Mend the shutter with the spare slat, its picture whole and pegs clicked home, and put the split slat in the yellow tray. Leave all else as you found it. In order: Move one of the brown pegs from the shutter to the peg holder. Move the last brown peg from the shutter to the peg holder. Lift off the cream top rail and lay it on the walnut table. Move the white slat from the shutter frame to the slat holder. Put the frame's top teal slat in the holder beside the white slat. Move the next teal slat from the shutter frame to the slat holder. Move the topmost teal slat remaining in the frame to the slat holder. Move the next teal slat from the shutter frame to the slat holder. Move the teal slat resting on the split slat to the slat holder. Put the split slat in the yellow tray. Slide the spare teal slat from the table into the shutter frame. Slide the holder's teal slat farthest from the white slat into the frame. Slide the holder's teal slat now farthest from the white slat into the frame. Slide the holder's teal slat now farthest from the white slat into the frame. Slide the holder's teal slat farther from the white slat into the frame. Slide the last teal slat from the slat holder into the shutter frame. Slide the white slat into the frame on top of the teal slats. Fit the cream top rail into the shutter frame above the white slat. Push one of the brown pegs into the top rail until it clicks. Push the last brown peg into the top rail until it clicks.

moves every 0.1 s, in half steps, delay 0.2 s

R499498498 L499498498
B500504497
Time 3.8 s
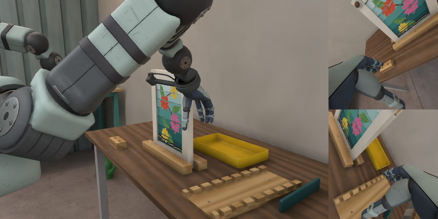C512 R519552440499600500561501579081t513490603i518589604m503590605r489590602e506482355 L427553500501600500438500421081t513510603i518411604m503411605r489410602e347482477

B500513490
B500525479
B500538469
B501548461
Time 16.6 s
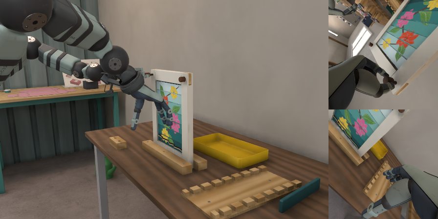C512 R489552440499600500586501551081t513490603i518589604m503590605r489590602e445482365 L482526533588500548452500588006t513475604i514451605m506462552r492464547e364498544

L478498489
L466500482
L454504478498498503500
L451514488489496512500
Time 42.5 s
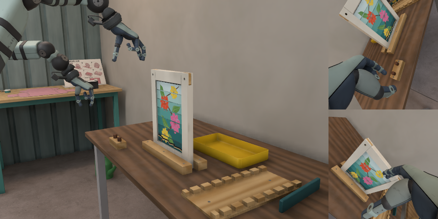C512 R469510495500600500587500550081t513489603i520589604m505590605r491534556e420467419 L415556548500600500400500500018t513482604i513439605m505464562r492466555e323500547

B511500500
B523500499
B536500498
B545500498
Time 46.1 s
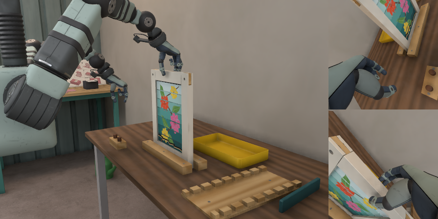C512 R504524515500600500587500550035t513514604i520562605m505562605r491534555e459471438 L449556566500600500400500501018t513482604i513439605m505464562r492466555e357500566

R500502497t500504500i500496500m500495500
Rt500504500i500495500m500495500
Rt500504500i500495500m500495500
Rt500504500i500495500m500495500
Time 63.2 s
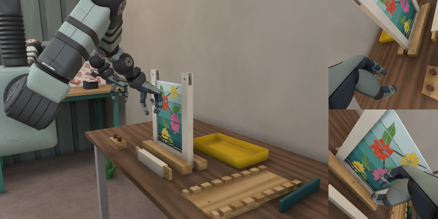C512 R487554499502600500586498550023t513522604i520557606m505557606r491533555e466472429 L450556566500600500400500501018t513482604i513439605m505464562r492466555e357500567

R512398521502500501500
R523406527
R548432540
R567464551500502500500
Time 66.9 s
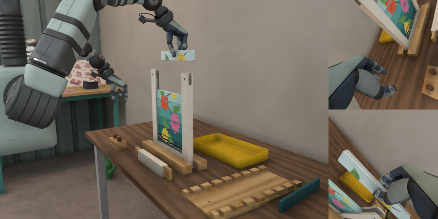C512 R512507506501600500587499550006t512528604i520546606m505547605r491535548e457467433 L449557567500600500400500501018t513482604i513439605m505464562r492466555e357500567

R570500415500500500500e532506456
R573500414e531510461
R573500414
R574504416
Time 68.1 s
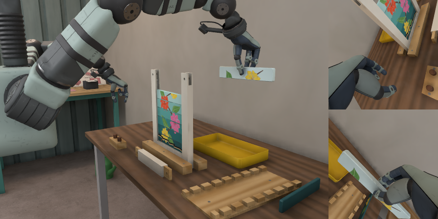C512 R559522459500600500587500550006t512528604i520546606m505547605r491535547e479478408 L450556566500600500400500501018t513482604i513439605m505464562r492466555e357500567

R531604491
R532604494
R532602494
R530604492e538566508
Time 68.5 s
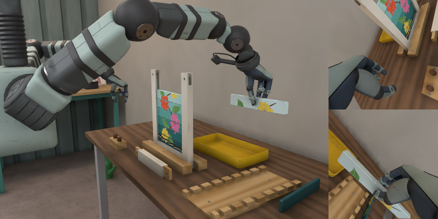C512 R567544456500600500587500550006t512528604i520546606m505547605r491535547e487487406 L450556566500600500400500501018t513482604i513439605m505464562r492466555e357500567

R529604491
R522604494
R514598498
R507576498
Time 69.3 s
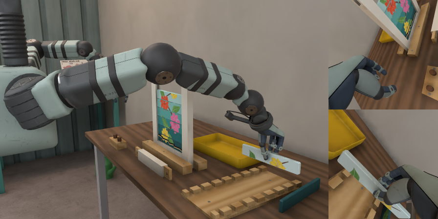C512 R576584455500600500587500550006t512528604i520546606m505547605r491535547e497510409 L450556566500600500400500501018t513482604i513439605m505464562r492466555e357500567

hold
Rt503511496r500501499
R496498499
hold
hold
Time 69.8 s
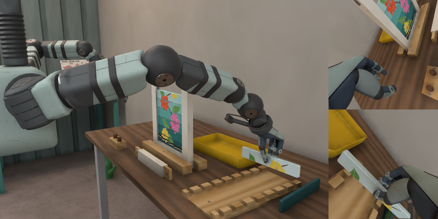C512 R576586455500600500587500550006t512528604i520546606m505547605r491536547e498511409 L450556566500600500400500501018t513482604i513439605m505464562r492466555e357500567

hold
R497518500501502498500
R496540505505502496500
R496548505
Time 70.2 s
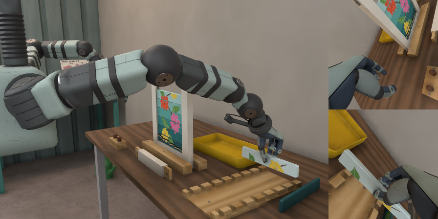C512 R576586455500600500587500550006t513528604i520546606m505547605r491536547e498511408 L450556566500600500400500501018t513482604i513439605m505464562r492466555e357500567

R498542503502500497500
R497538500502500497500
R498532499
R498516499t501511497
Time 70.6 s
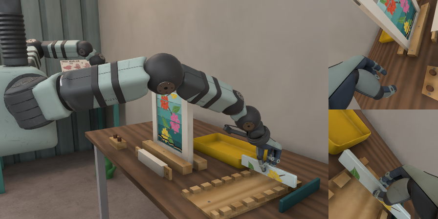C512 R576595456502600503587497549006t513528604i520546606m505547605r491536547e499516409 L450556566500600500400500501018t513482604i513439605m505464562r492466555e357500567

hold
hold
hold
R500482497
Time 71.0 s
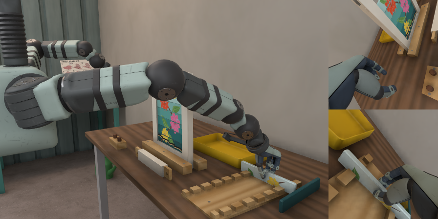C512 R576599457503600504587496549006t513528604i520546606m505547605r491536547e499519409 L450556566500600500400500501018t513482604i513439605m505464562r492466555e357500567

R495468496
R483466490
R470476483
R462490477e492480460
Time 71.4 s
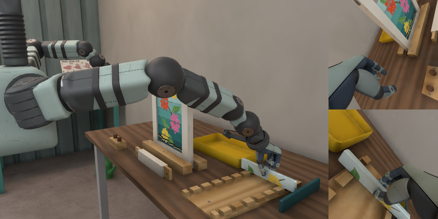C512 R576596456503600504587496549006t513528604i520546606m505547605r491536547e499516408 L450556566500600500400500501018t513482604i513439605m505464562r492466555e357500567

R461502476e494488461
R472514484e498500476
R486522492
R494526498
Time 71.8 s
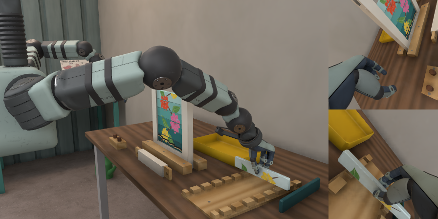C512 R569593452503600504587496549006t513528604i520546606m505547605r491536547e497511400 L450556566500600500400500501018t513482604i513439605m505464562r492466555e357500567

R498522499
R498512499
hold
hold
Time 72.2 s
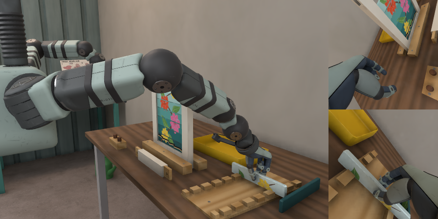C512 R567598452503600504587496549006t513528604i520546606m505547605r491536547e498513399 L450556566500600500400500501018t513482604i513439605m505464562r492466555e357500567

hold
Rt501508498i499495498m499497499
R500500500t500503499i500498499m500499499
Rt500499500i500501500m500501500
R498498499
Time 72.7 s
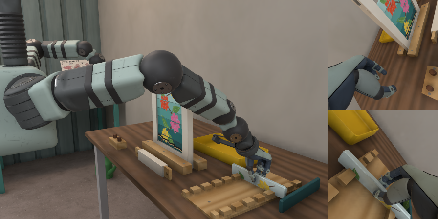C512 R567599451503600504587496549006t513528604i520546606m505547605r491536547e498514399 L450556566500600500400500501018t513482604i513439605m505464562r492466555e357500567

R497496498t500499500i500501500m500501500
R495490496i500501500m500501500
R495472496t500497500i500503500m500503500
R491450499t500494500i500508500m500507500r500499502
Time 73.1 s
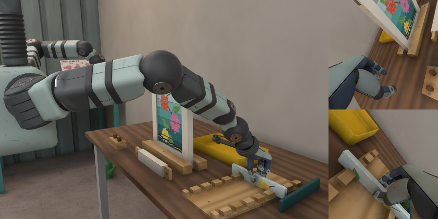C512 R567599451503600504587496549009t512526604i520548606m505548605r491536547e498514399 L450556566500600500400500501018t513482604i513439605m505464562r492466555e357500567

R476430502t500495500i500508500r500498505
R454420506499500502500t500498500r500498506
R430428511r500498505
R412444515499500502500r500499504
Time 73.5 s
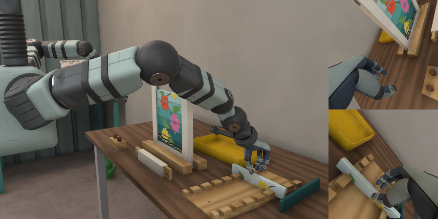C512 R565590451503600504587496549020t512522604i520554606m505554605r491535548e495507396 L450556566500600500400500501018t513482604i513439605m505464562r492466555e357500567

R404454519r500500503e473460476
R403454518498500503500m500501500e474462481
R403454518e474462488
R401454520497498500500
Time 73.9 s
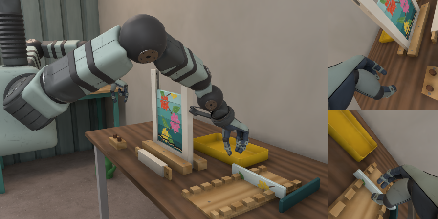C512 R548577454502600503587497549022t512522604i520557606m505556605r491533554e489496390 L450556566500600500400500501018t513482604i513439605m505464562r492466555e357500567

R401454520497498500500
R403452521
R410450528498500503500
R414446539
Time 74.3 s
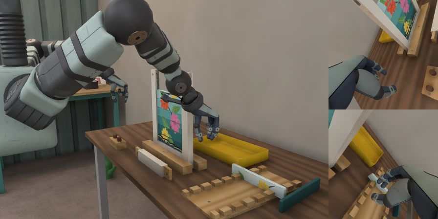C512 R527567458501600501587498549022t512522604i520557606m505556605r491534555e483487388 L450556566500600500400500501018t513482604i513439605m505464562r492466555e357500567

R425440552
R435438562
R446436570
R453436575
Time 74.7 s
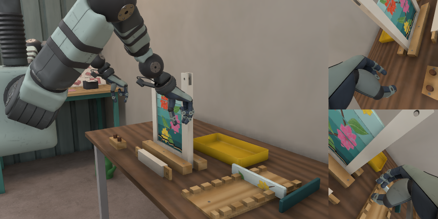C512 R509556466500600500587500549022t512522604i520557606m505556605r491534555e475476394 L450556566500600500400500501018t513482604i513439605m505464562r492466555e357500567

R458436578e470476562
R464440580e470482565
R482450586
R500460594
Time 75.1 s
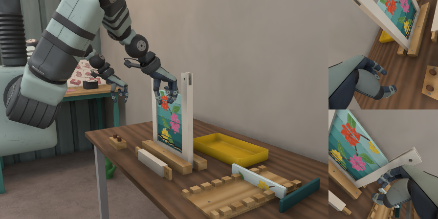C512 R498542482500600499587500549022t512522604i520557606m505556605r491534555e467468408 L450557566500600500400500501018t513482604i513439605m505464562r492466555e357500567

R521476597
R536490593
R539516576
R530538557
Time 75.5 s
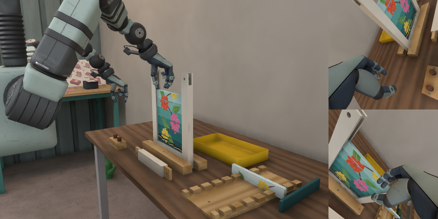C512 R497534503500600499587501549022t512522604i520557606m505556605r491534555e462467426 L449556566500600500400500501018t513482604i513439605m505464562r492466555e357500567

R516548529
R505544506
R501526496
hold
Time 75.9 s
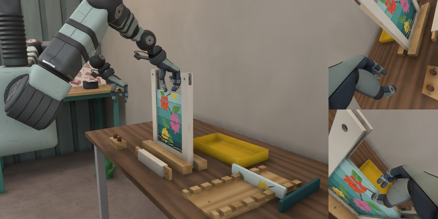C512 R504541516500600499587501549022t512522604i520557606m505556605r491534555e463474439 L450557567500600500400500501018t513482604i513439605m505464562r492466555e357500567

hold
hold
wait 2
R501498496
hold
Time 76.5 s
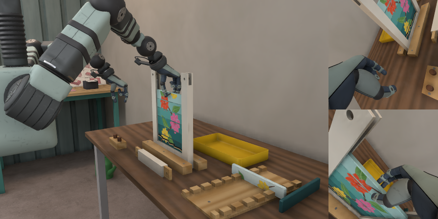C512 R504544516500600499587501549022t512522604i520557606m505556605r491534555e465475440 L450556566500600500400500501018t513482604i513439605m505464562r492466555e357500567

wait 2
R498500496t500504500i500495499m500497500
R498502496t500505500i500493499m500496500
R498504496t500505500i500494500m500496500
R498506496t500505500i500496500m500496500
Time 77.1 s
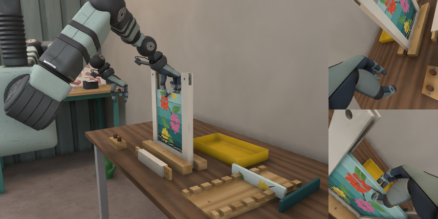C512 R504544516500600499587501549021t512523604i520556606m505556605r491534555e465475439 L450556566500600500400500501018t513482604i513439605m505464562r492466555e357500567

R498504496t500504500i500496500m500496500
R498504496t500504500i500495500m500496500
Rt501500500i500499500m500496500
Ri499500500m500495501
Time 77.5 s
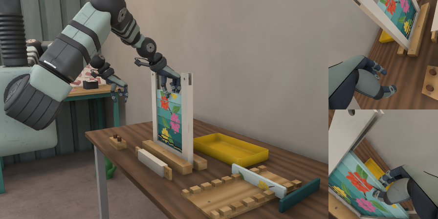C512 R504546515500600499587500549009t512528605i520549605m505551605r491534555e465475439 L450556566500600500400500501018t513482604i513439605m505464562r492466555e357500567

Rt500503499i499497499m500499500
Rt500508498i499495499m500499499r500500499
R498498499t501513496i499493498m499497497r500500497
R498496499t501513496i499493498m499495497
R500496497
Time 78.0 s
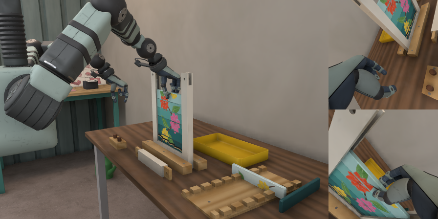C512 R504546515500600499587500549007t512528605i520548606m506548606r491534555e465475439 L450557566500600500400500501018t513482604i513439605m505464562r492466555e357500567

R498492496r500500498
R498474496i498493497r500500498
R498450496r500500498
R498422496
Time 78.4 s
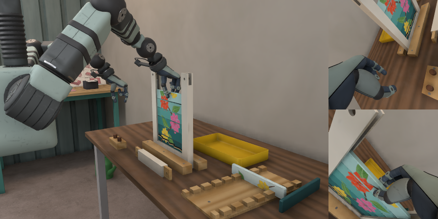C512 R504545516500600499587501549006t512530604i521548606m505548605r491534552e465475439 L450557566500600500400500501018t513482604i513439605m505464562r492466555e357500567

R498404496r500501498
R498394496
R500392493
R508400479502500501500r500501498
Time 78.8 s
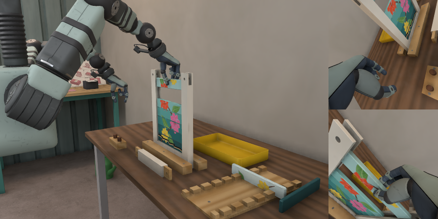C512 R504531516500600499587500549006t512530604i520548606m505548605r491534550e460471438 L450556566500600500400500501018t513482604i513439605m505464562r492466555e357500567

R521418461
R539452437
R556482417
R563498407e540494432
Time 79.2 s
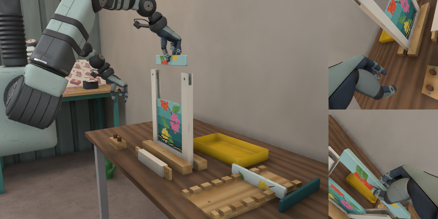C512 R506510512500600500587500549006t512530604i520548606m505548605r491536548e453467437 L449556567500600500400500501018t513482604i513439605m505464562r492466555e357500567

R561500406e538498431
R557500408e530502435
R557500408
R557500408
